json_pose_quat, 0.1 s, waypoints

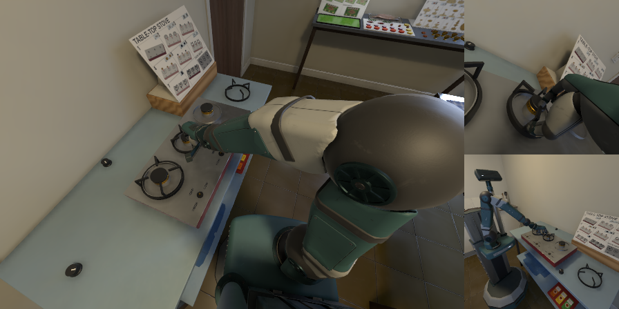R 381 401 134, 13 25 -96, 69 67 27, 20, tips 15 23 124, 15 70 125, 7 45 63. Base. Camera 9 183 658, 54 8 -84, 14 -99 0
{"arm": {"position": [0.381, 0.401, 0.134], "rotation": [0.012, 0.380, 0.914, 0.141], "gripper": 0.020, "thumb": [0.015, 0.023, 0.124], "index": [0.015, 0.070, 0.125], "middle": [0.007, 0.045, 0.063]}, "base": [0.000, 0.000, 0.000]}

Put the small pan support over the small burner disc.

{"arm": {"position": [0.379, 0.403, 0.135], "rotation": [-0.014, 0.408, 0.899, 0.159], "gripper": 0.005, "thumb": [0.016, 0.034, 0.122], "index": [0.017, 0.060, 0.123]}}
